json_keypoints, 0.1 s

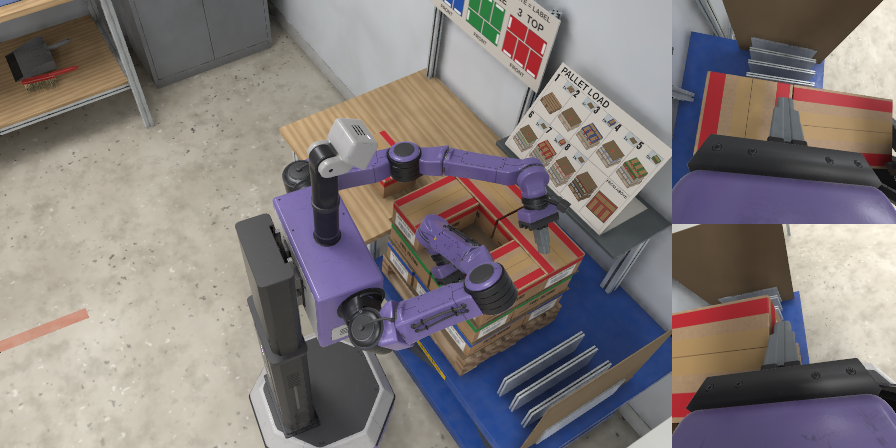R 370 -195 253, 17 -77 -61, -98 -18 -5, 0. L 610 -160 318, 1 -62 -79, -99 -9 6, 0. Base. Camera -242 -836 1705, 21 56 -80, 93 -37 -2
{"right": {"points": [349.0, -102.7, 326.7, 379.4, -193.6, 253.8, 359.8, -197.2, 252.8]}, "left": {"points": [608.3, -85.6, 412.7, 599.7, -160.7, 318.9, 619.6, -158.9, 317.8]}, "base": [0.0, 0.0, 0.000]}

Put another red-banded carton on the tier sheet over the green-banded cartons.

{"right": {"points": [347.6, -102.8, 326.6, 378.2, -193.6, 253.6, 358.6, -197.3, 252.7]}, "left": {"points": [608.6, -85.7, 412.6, 600.0, -160.5, 318.5, 620.4, -158.6, 317.4]}, "base": [0.1, 0.0, 0.000]}
